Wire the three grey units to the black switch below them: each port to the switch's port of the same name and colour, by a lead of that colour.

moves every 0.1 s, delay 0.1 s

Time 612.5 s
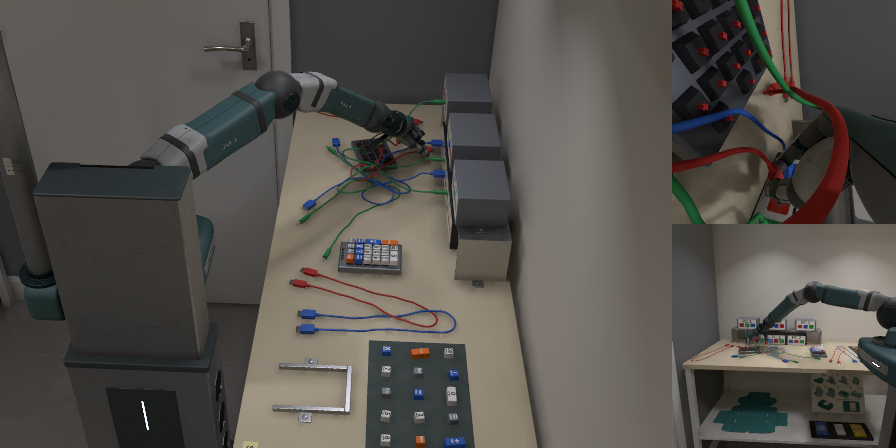C537 R560780714567574499507495600004t512532625i516556626m507545563e472696631

hold
hold
R503500499505503501500
R506500498510506502500
R509501498511507502500
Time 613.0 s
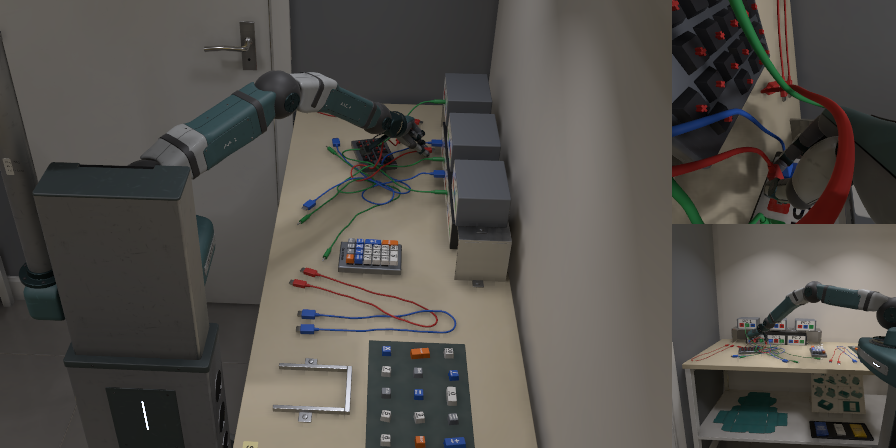C537 R560780714567575501510490599004t513532625i516557626m507545562e472696631

R510500499509506502500
hold
hold
hold
hold
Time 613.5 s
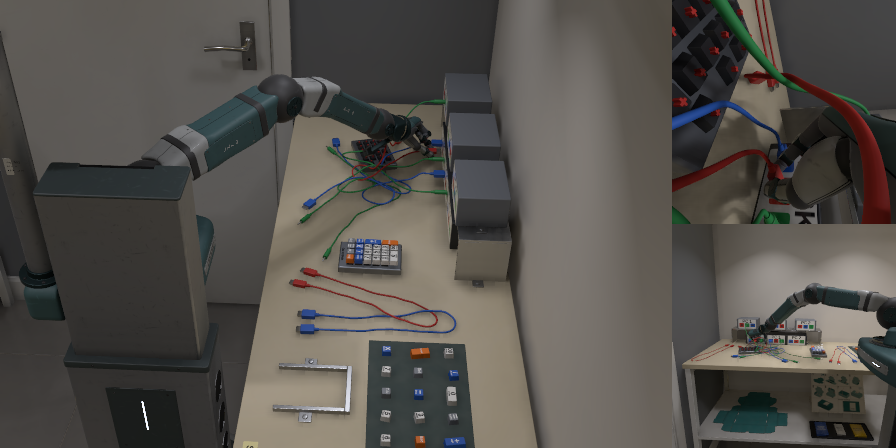C537 R563780714565576504517481597004t513532625i516557626m507545562e473698630

hold
R501500500496498499500
R500500500493496498500
R500500500494497498500
hold
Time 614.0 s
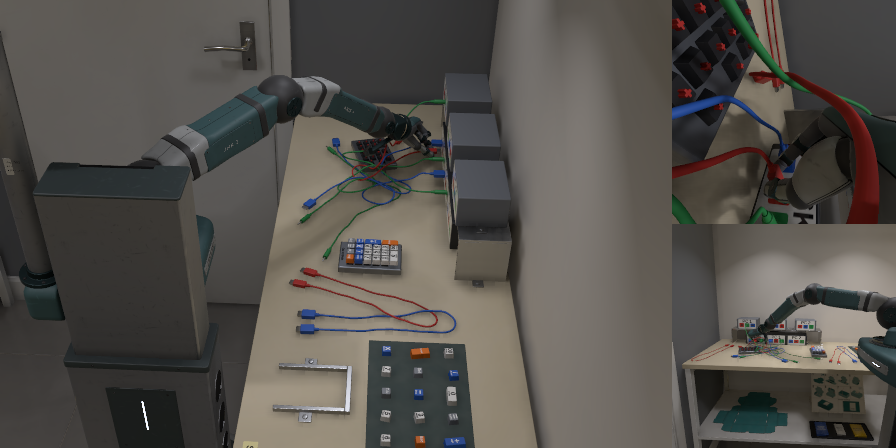C537 R563780714566575502513486598004t513532625i516557626m507545562e473698630

R500500499499500500500
hold
R500500500
hold
R502500500501501500500
R503500499503501499500
R504500499
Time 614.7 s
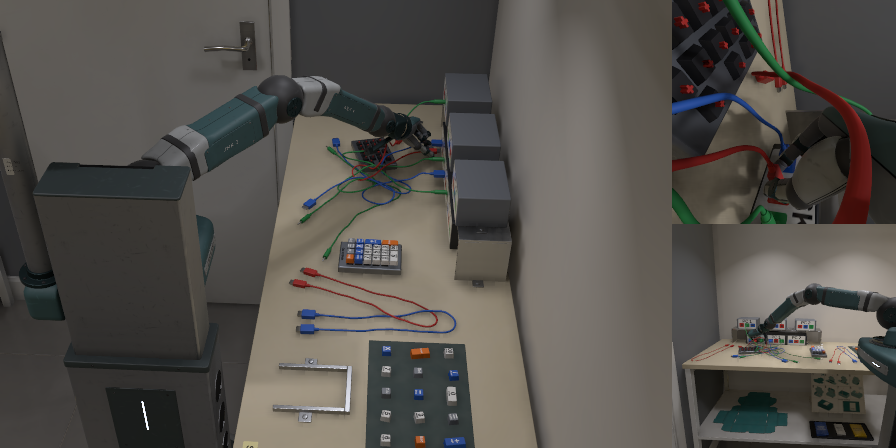C537 R563780714566575501513487598004t513532625i516557626m507545562e473698630

R504500500
R504500500500501500500
R504500499
R504499499
R505499500t502517495i503484494
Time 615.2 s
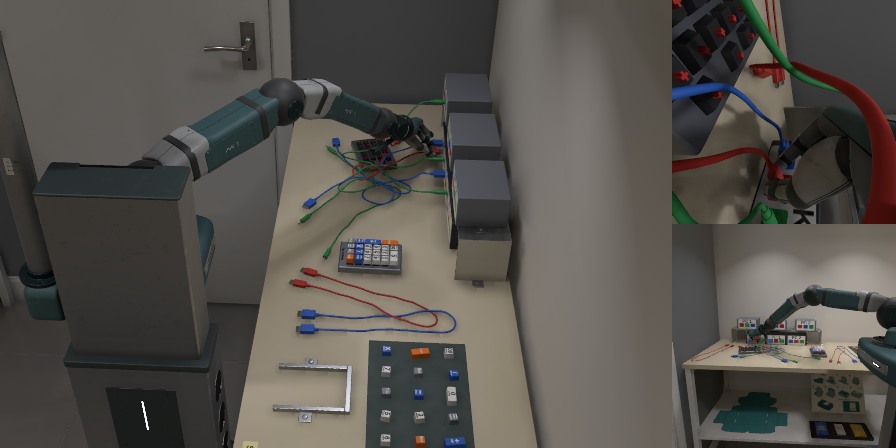C537 R565780714567574502514485598004t514532625i516557626m507545562e474700630

Rt502519494i503482493
Rt502522493i504480492
Rt502524492i504478491
Rt502526490i502476489
Rt503527490i498476489
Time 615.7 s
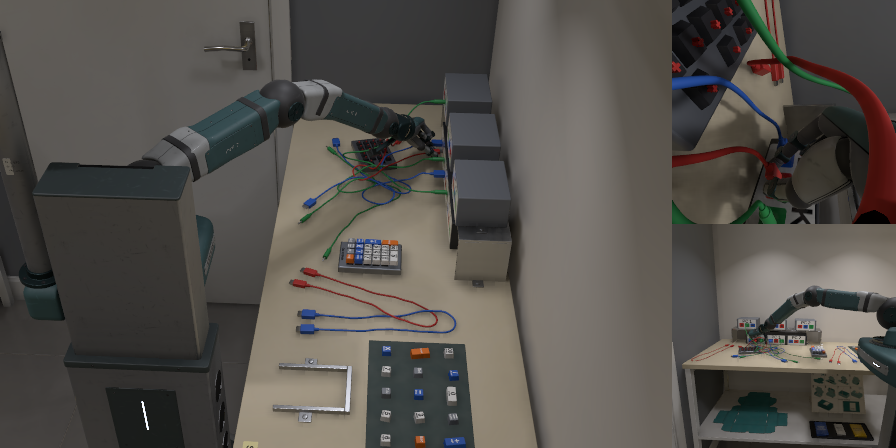C537 R566780713567574502514485598003t514532625i522556626m507545562e474701630

Rt505527490
Rt506527490
hold
R501499499
R499499499
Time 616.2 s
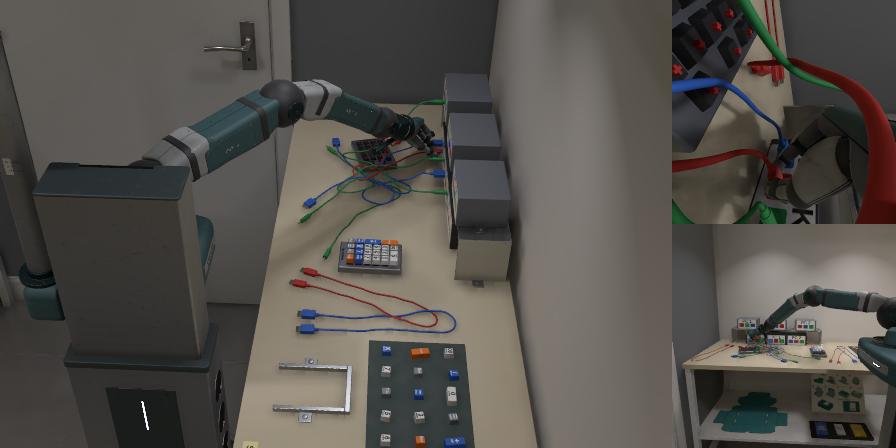C537 R566780714567574502514485598004t513532625i518556626m507545562e474701630

R497500500
R494500500500499500500
R494499500t506521493i502481492
R495499500t506514496i501487495
hold
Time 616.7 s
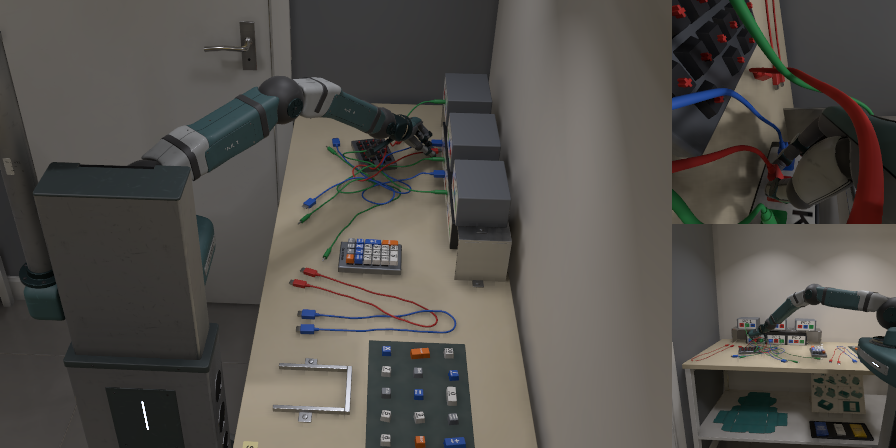C537 R564780714567574502513485598003t512532625i518556626m507545562e473698630

Ri500487495
hold
hold
hold
hold
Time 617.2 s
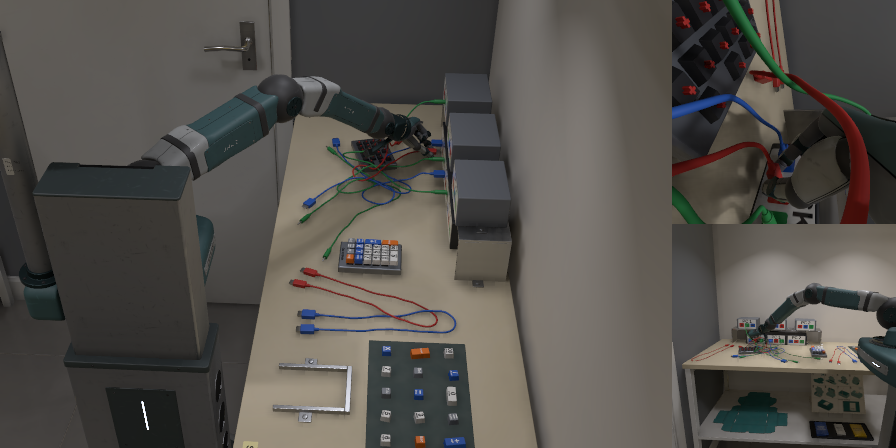C537 R563780714567574502513485598004t516532625i516557626m507545562e473698630

R502500500497499500500
R504499500495498499500
R504499500t501515496
hold
hold
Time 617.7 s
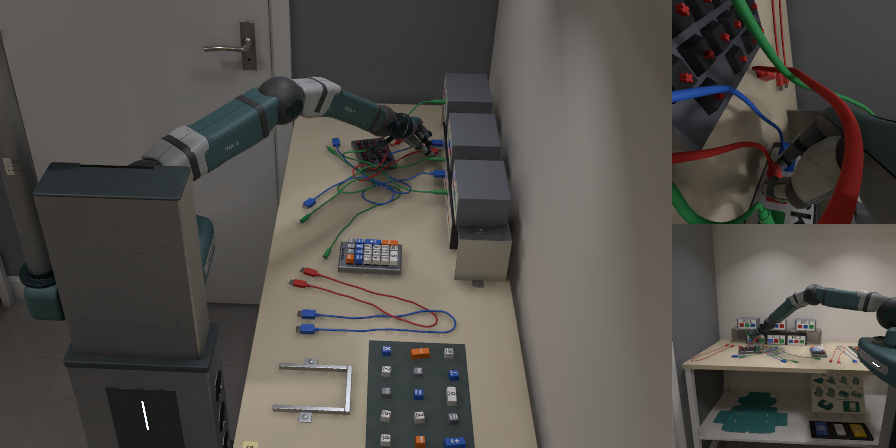C537 R564780714567574500511489599004t516532625i516557626m507545562e474699630

hold
hold
R501500501
R503500502
hold
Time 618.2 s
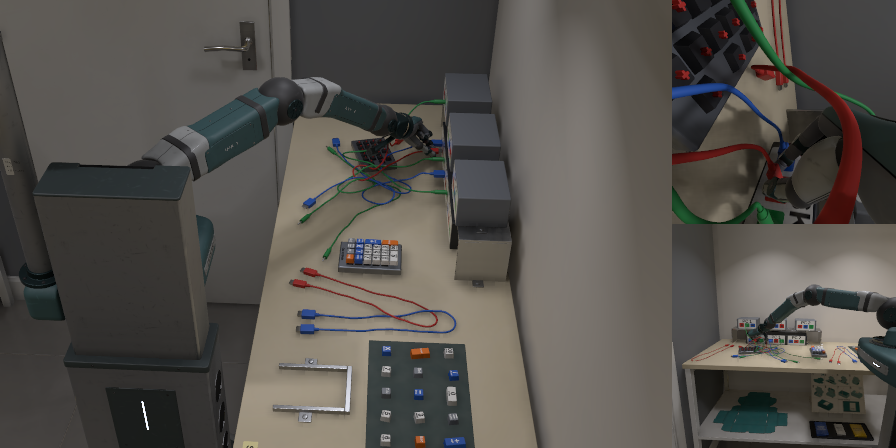C537 R565780714567574500511489599005t515532625i516557626m507545562e474699630

R501500500
hold
Rt500515495
hold
R501500499
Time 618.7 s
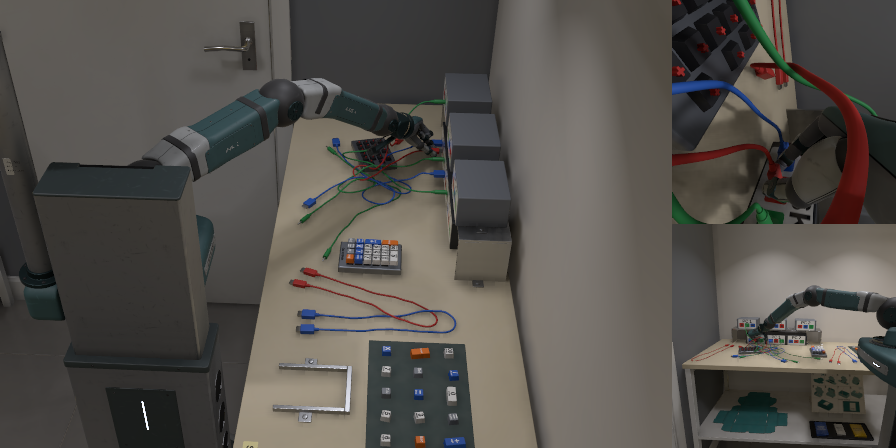C537 R565780714567574500511489599004t514532625i516557626m507545562e474700630

hold
R503499499
R504499499t502517495i503484494m500500501
Rt502519494i503482493
Rt502522493i504479492
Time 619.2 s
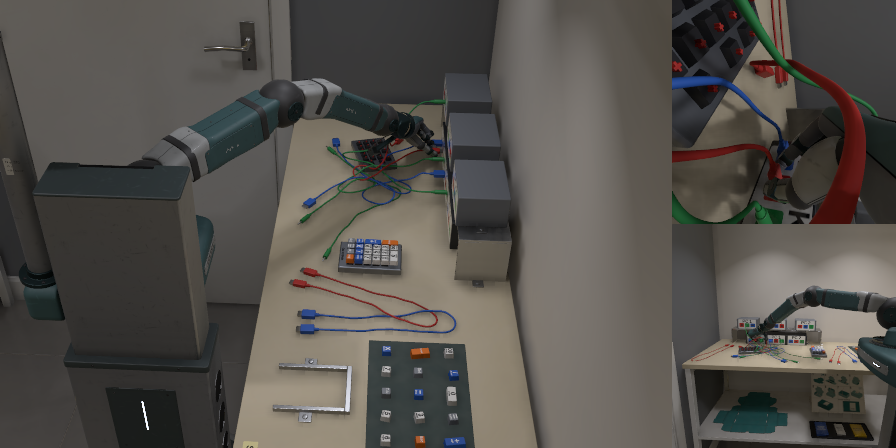C537 R566780714567574500511490599004t514532625i516557626m507545562e474701630

Rt502524492i504477491
Rt502526491i505475489
Rt502527490i505474488
R503500498
hold
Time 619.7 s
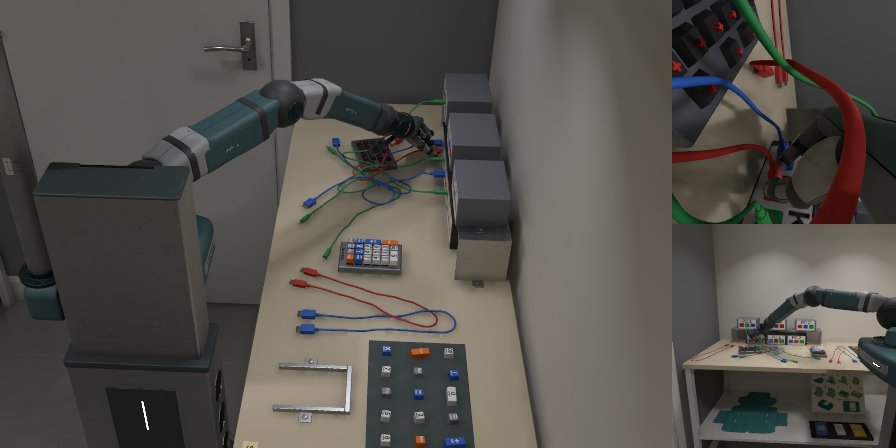C537 R566780714567574500511490599004t514532625i516556626m507545563e474701630

R504500498500501500500
R504500498
hold
hold
Rt504535485i506467482
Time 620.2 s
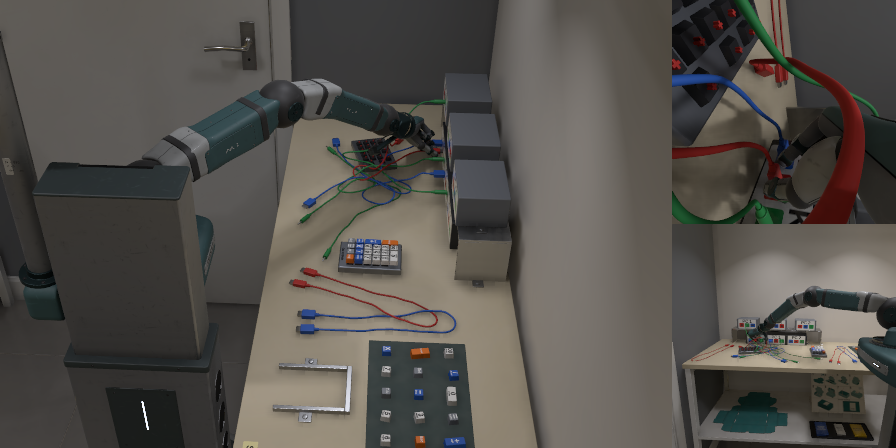C537 R566780714567574500512490599004t514532625i517556626m507545563e474701630

R504500498t504537483i506465480
R505500497i507465480
R506500497
R508500497
R509500497
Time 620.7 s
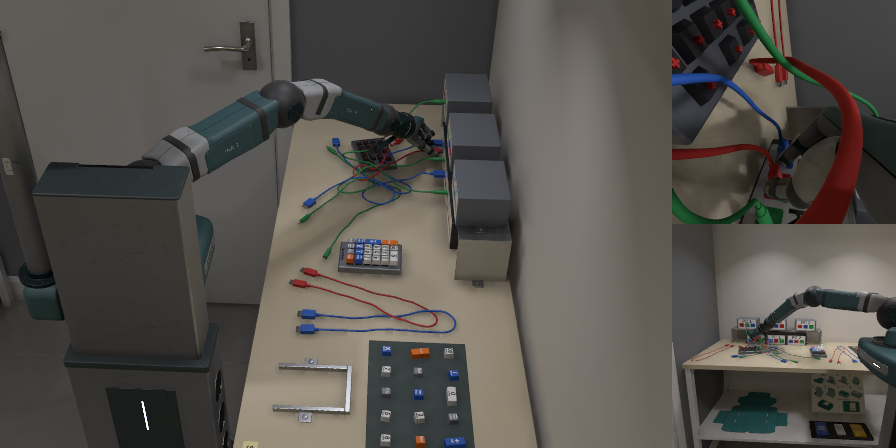C537 R566780714567574500512490599003t513532625i516556626m507545563e474701630

hold
hold
hold
R509500496500501500500t507543478i508461475
R511500496t507544476i508460473
R512500496t508544476i509459473
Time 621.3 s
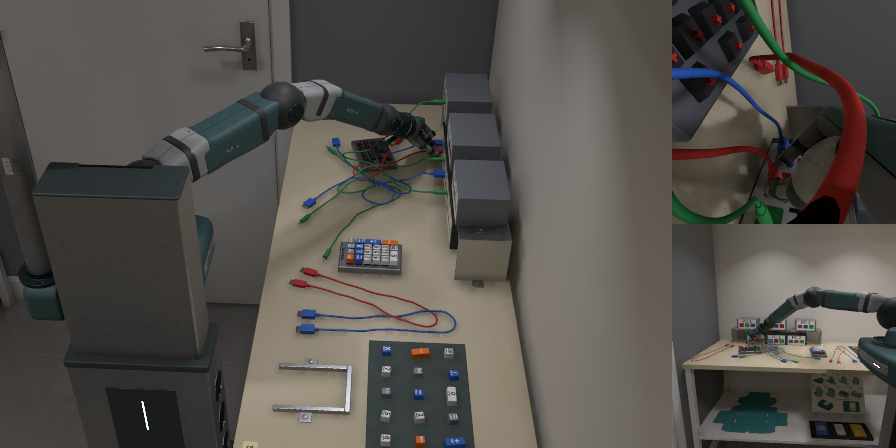C537 R567780714567574499512490599003t513532625i517556626m507545563e475702630

R512499496
R510499496i508459473
hold
hold
R504500498t502523491i503476489
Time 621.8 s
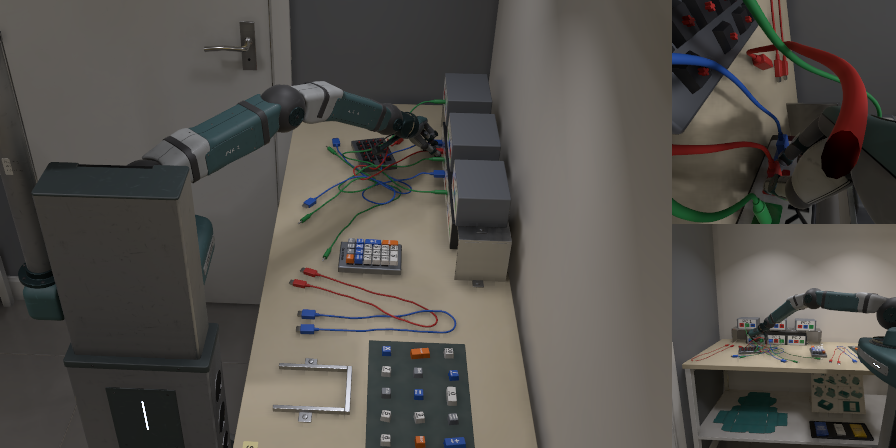C537 R568780714567574499513490599002t515534624i517558626m507545563e475703630

R500500500t499500500i500499500
R499500501500499499500t500498500i499502500
Rt500496500i499503500
R501500500500500500500t500491500i499509499m500499503
R499500501i499509498m500497504
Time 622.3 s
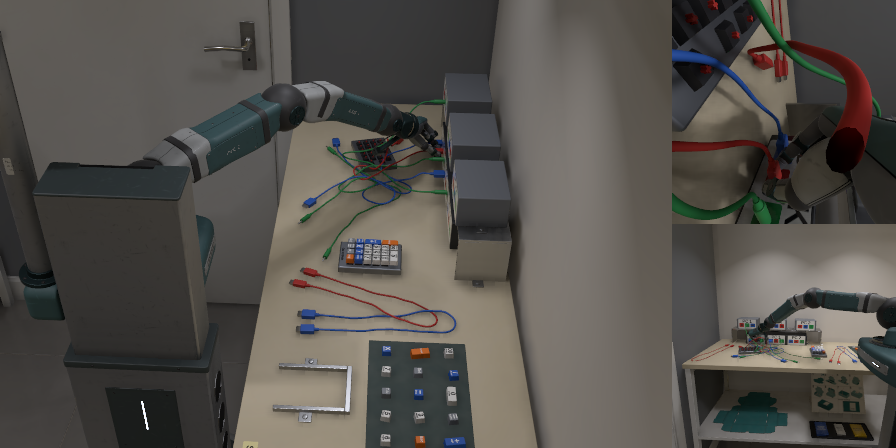C537 R568780713568574499512490599008t515531624i517561627m507545563e475703630

Rt499497500i498506499m500498507
Rt500501500i499502500m499499507
Rm499501506
Ri499502500
R499501500
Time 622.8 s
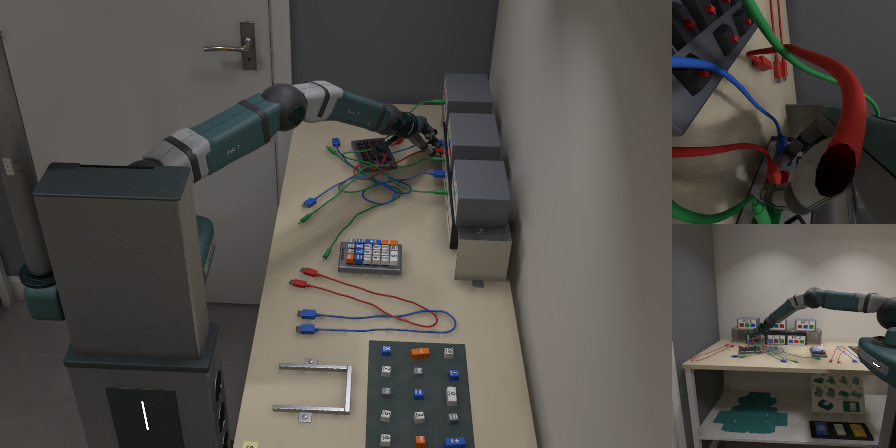C537 R568779714567574499512490599013t515526625i515565625m506543572e475703630

R493501500500499500500m500500502
R488500499
R484500499500498500500i500503501m500500501
R484501499
R490500499i500500501
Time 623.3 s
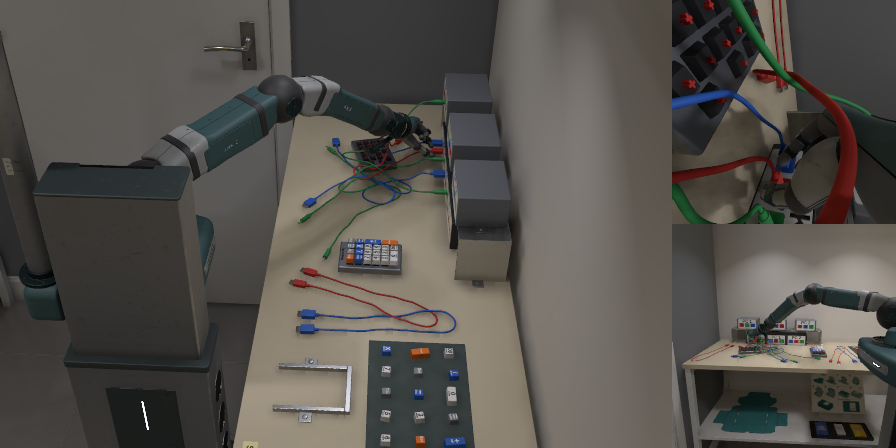C537 R563780714567574501510490599014t515527625i515568625m506543574e473698630

Ri500498500
hold
hold
Rt500506500i500493500
hold
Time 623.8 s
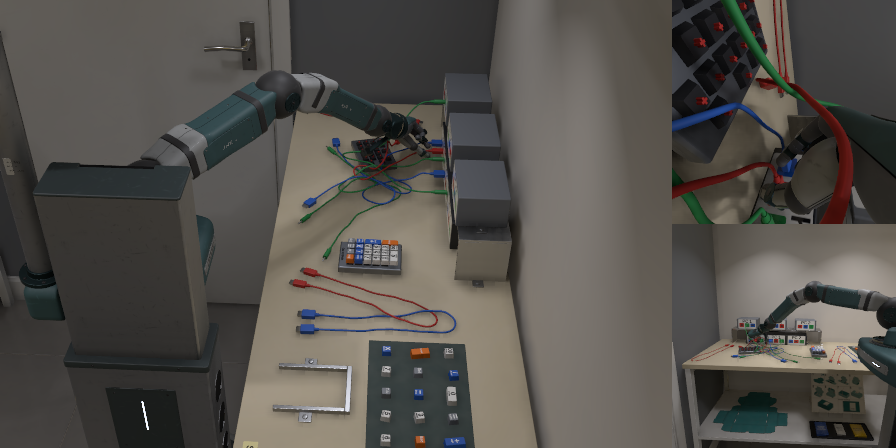C537 R561780714567574501510490599013t515527625i515567626m506543574e472696630

Ri501493500
R501499500t500505500i501493500
R504499500t500505500
R507500499500501500500t500505500
R507500498t500503499i501495498
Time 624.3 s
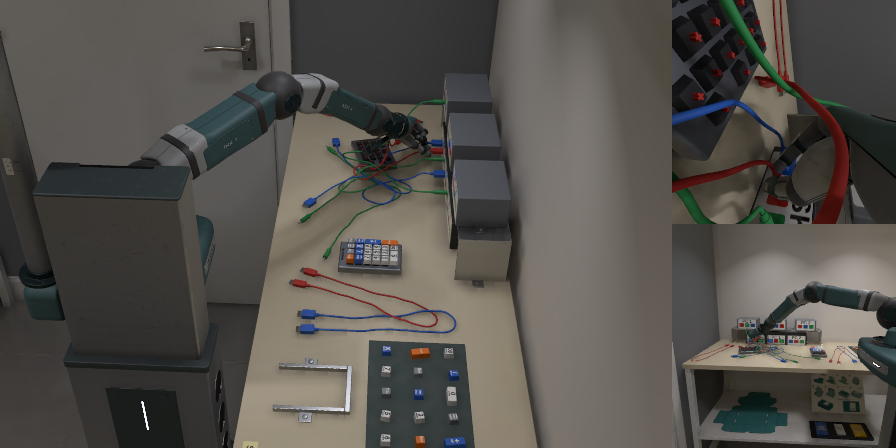C537 R562779713567574501510490599000t515535625i516557626m506543574e473696630

R507499498t500502500i500498499
R508499497500501500500
R509499497t499502500
R511499496
R512499495t499503499
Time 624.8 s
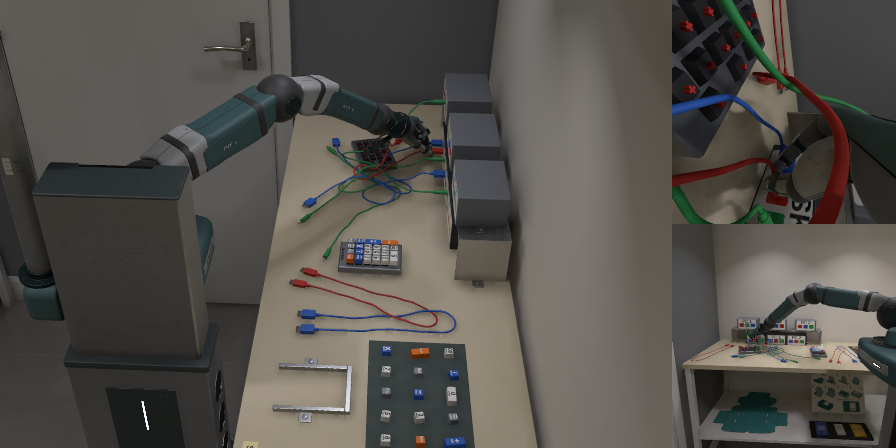C537 R563779714567574500511490599000t516537625i517555625m506543574e473698630

R514499495500502499500
R516499494t498503499
hold
R516499494t497504499i498500500
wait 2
R509500496501501499500t497492499i496512500
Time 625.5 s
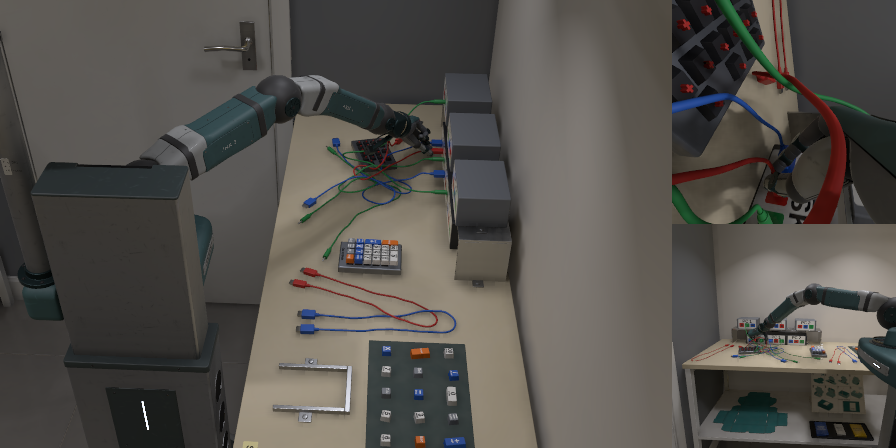C537 R563779714567574500511491599000t516537625i517555625m506543574e473699630

R503500499501500499500t496490498i495515499
R502500500t497489498i495516499
R501499500t500494500i496513500
R498500501500500500500i499502500
R497500502t502500501i501496501
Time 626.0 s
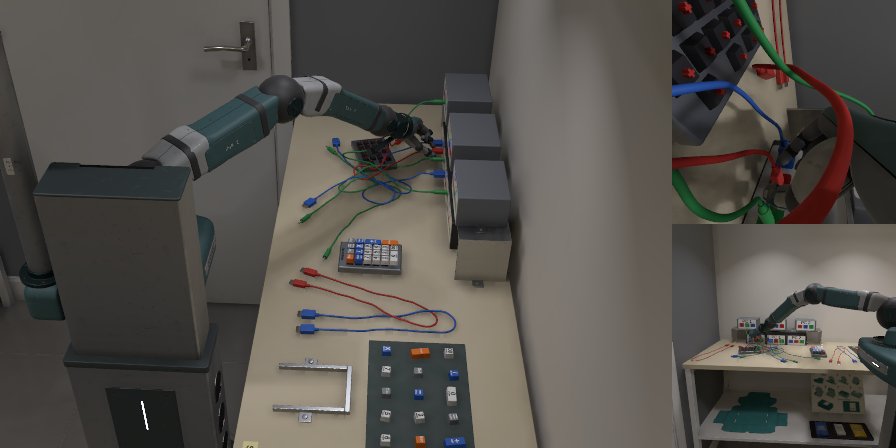C537 R564779713567574500511490599016t513526623i514572625m506543574e473698630

R497500502i501495501
Ri501496501
R500499500i500498500
hold
R501499499
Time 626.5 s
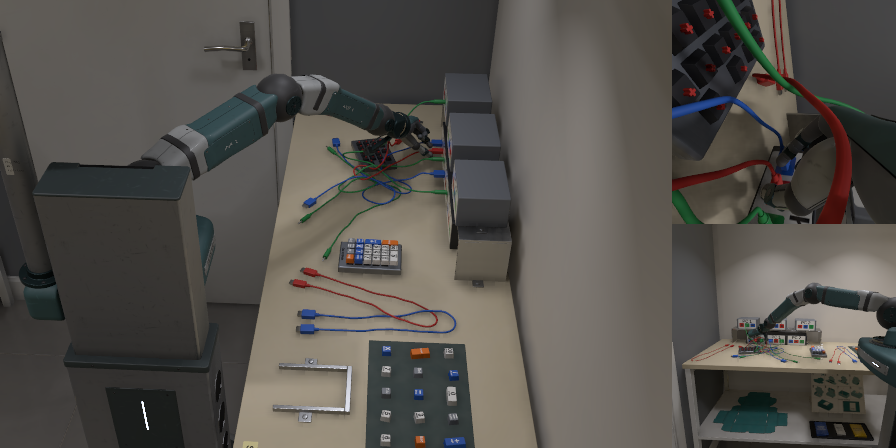C537 R563779714567574501511490599013t515527624i515567626m506543574e473698630

R498492498
R493483497500499500500
R486475491
R481474485
R482477483
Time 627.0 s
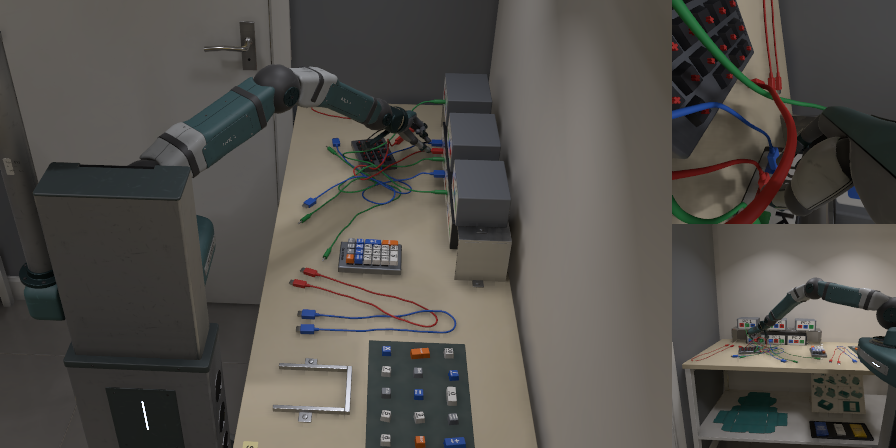C537 R560774712567574501510490599013t515527624i515567626m506543574e471690629

R486483486
R492492491
hold
hold
hold
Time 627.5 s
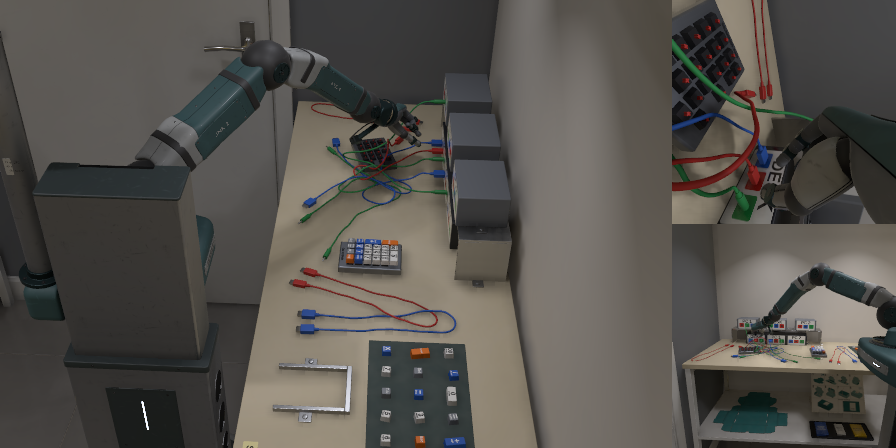C537 R554767707567574501510490599013t515527624i515567626m506543574e468677626

R500490496t500499500i500499500
R500480492500501500500t501504500i501494499m500500499
R499468485498500500500t500501500i500499500m500501500
R496463478494499501500t501506499i501494498m500500499
R490466468483495502500t500499500i499502500m500500501
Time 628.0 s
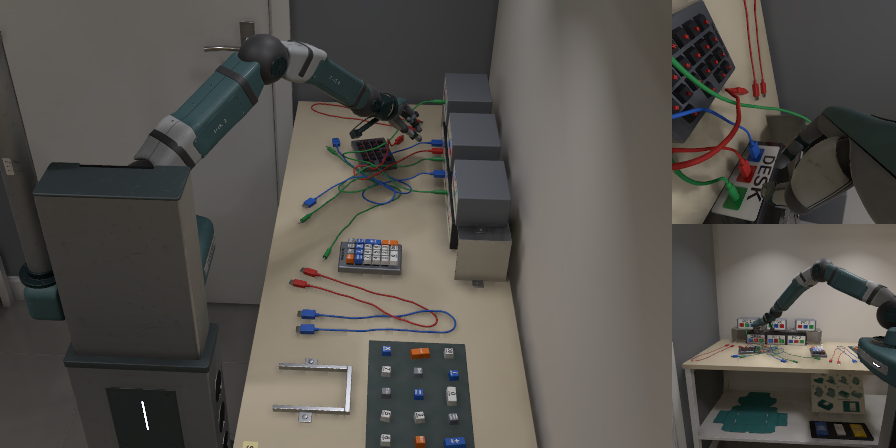C537 R554760704567574500510491599010t515529624i516563625m506543574e466671623

R485474458473489504500
R482482454467484507500
R481486453467482509500
R480488452468480511500
R481488452470479512500
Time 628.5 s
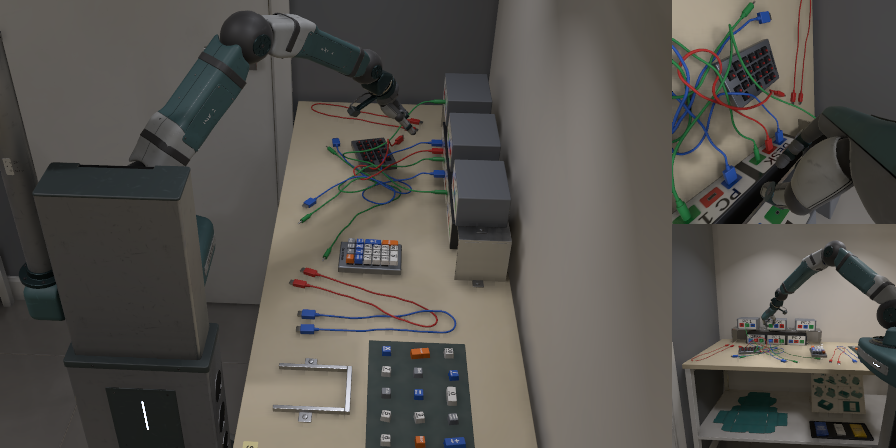C537 R544746681563575479486538591011t515528624i515565625m506543575e459655612

R483488455473479513500
R485490460478482514500
R488492469484486512500
R492495477489490509500
R496497487494494506500
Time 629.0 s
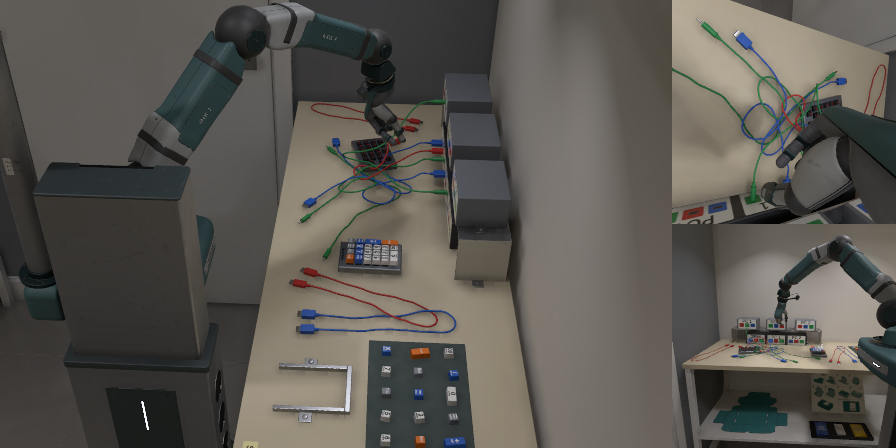C537 R536741662557576470452561564011t515528624i515565625m506544575e459653609

hold
R500500500499500501500
hold
R500500500
B506500500
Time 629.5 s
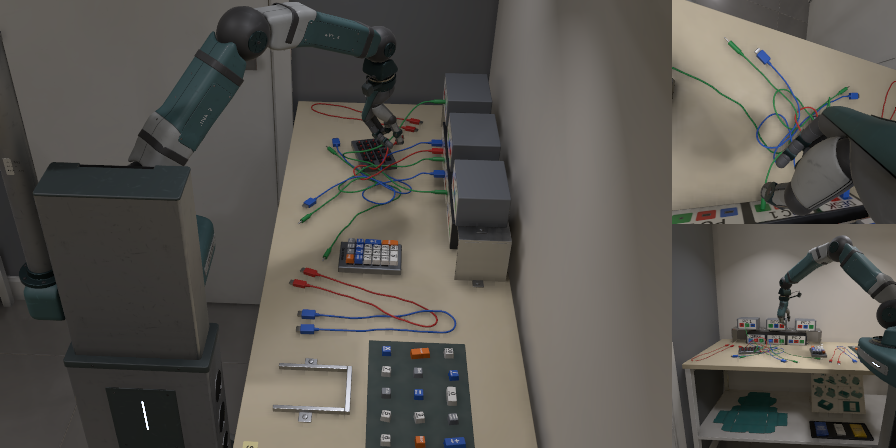C537 R535741659554578468446562557011t515528624i515565625m506544575e460653609

B515500500
B527500500
B537500500
B547500500
B555500500
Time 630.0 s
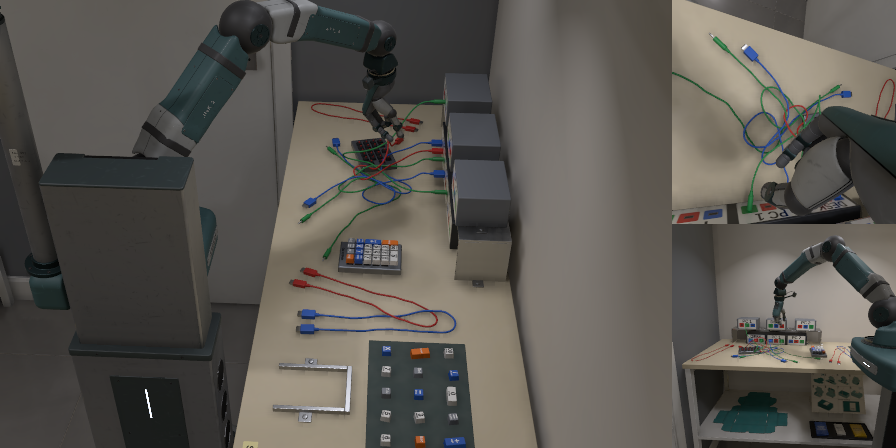C537 R536741671554578468446562558011t515528624i515565625m506544575e461653623

B562500500
B567500500
B570500500
B571500500
B570500500
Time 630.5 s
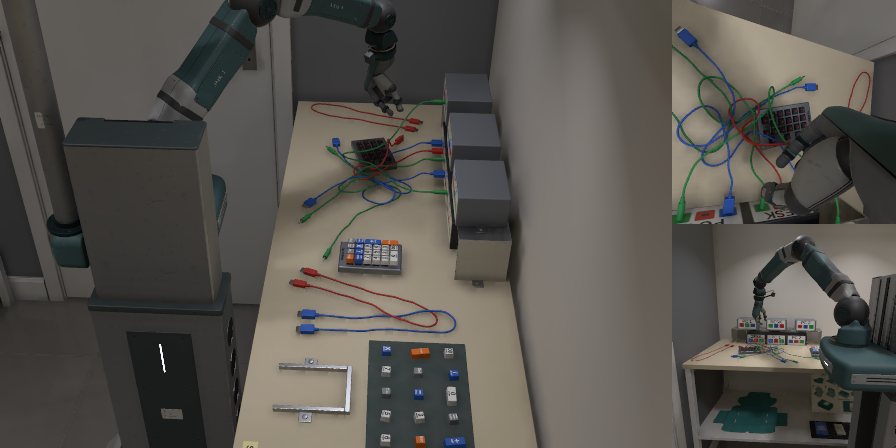C537 R538741700554578468446562558011t515528624i515565625m506544575e462653650

R500500499 B568500500
B563500500
B556500500
B548500500
B539500500
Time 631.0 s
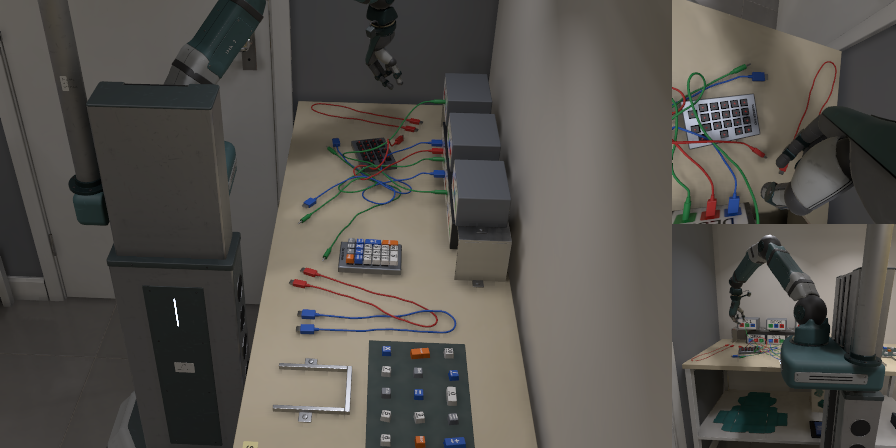C537 R540741734554578468446562557011t515528624i515565625m506544575e464653683

B528500500
B517500500
hold
hold
hold
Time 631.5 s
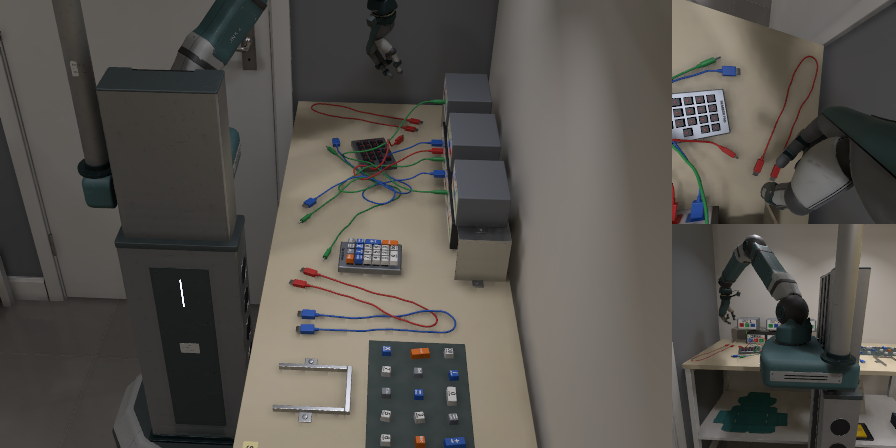C537 R540741747554578468446562558011t515528624i515565625m506544575e465653697

hold
hold
R499502493497497503500
R498503484493493507500
R498506473489488512500
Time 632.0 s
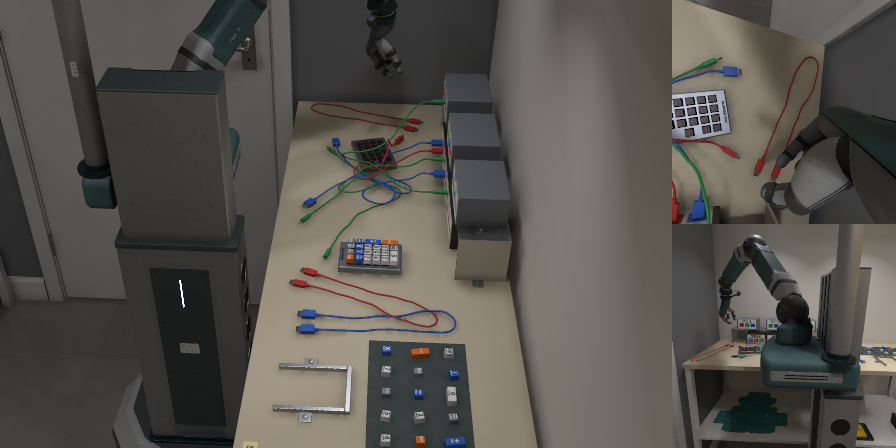C537 R540741746554578468445562556011t515528624i515565625m506544575e465653696

R498508466487485517500
R497510458487482522500
R496510452488481526500
R496511449490481530500
R496511450493483532500
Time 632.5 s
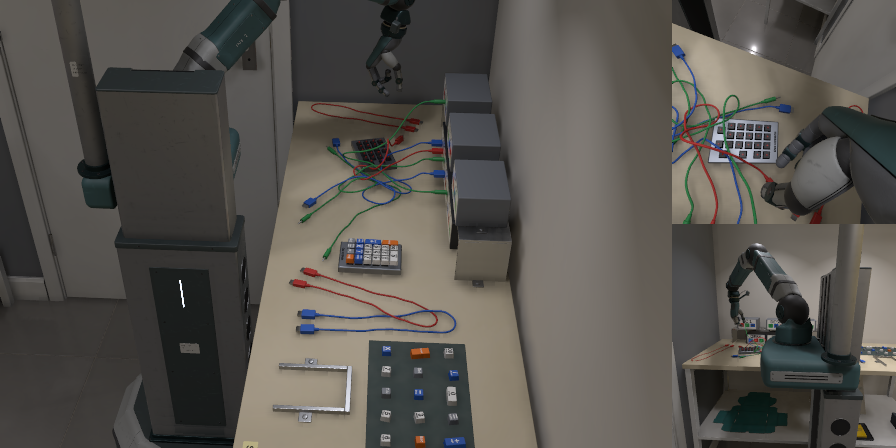C537 R538745727537585464416548525011t515528624i515565625m506544575e474660695

R497512455496486531500
R497513462499489527500
R497517476500493519500
R498519489500497510500
R498513498
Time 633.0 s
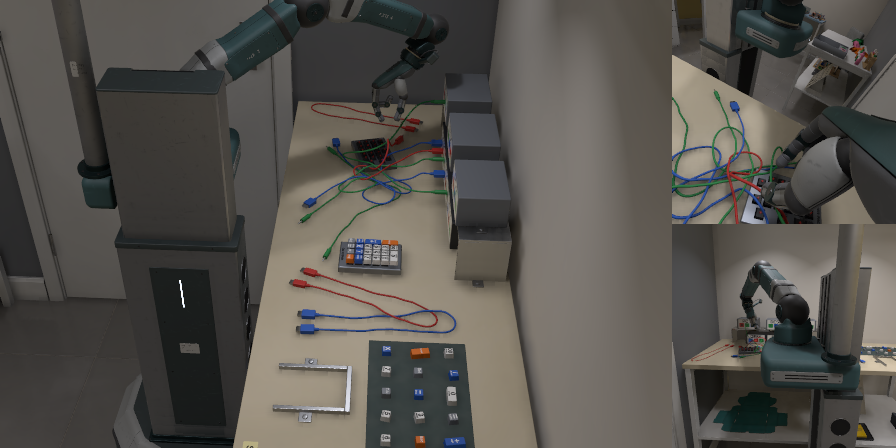C537 R535753705501594465400501501011t515528624i515565625m506544575e488676691

R499505500
hold
hold
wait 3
R499500501
hold
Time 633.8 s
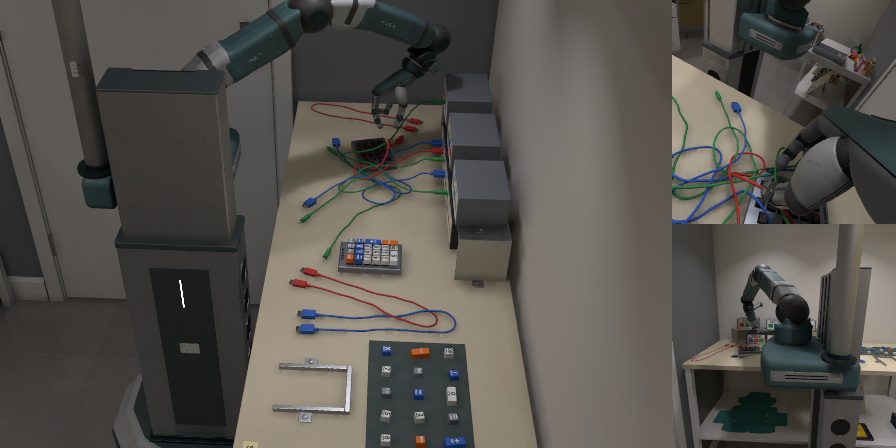C537 R535755705500593464400500500011t515528624i515565625m506543575e488676691

hold
hold
R501509500
R501519500
R501525500
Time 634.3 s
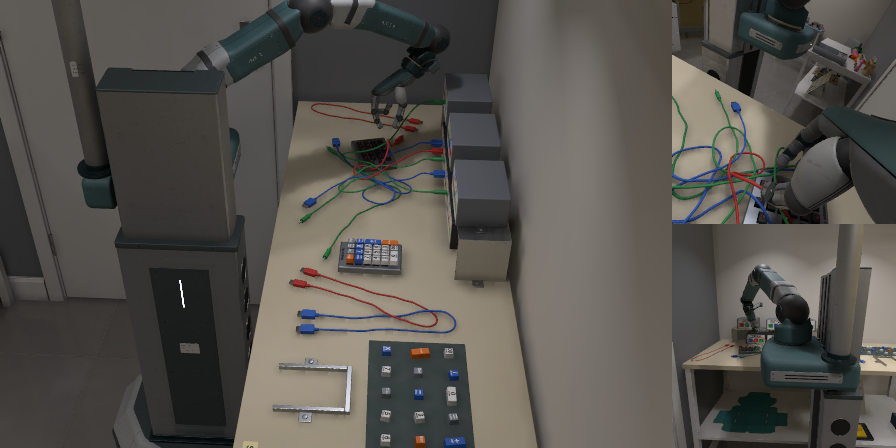C537 R535757705500593464400500500011t515528624i515565625m506543575e488677692

R500523500
R500514500
R500506500
hold
hold
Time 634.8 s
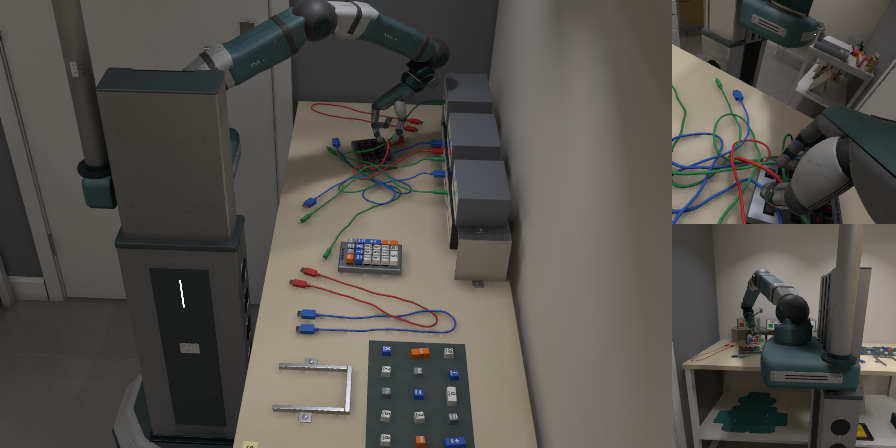C537 R535766705500593464400500500011t515528624i515565625m506544575e490682692

Rt500504500i500496500
hold
Rt500504500i501496500
Rt500503500i501496500
Rt500503500i501496500
Rt500503500i500496500
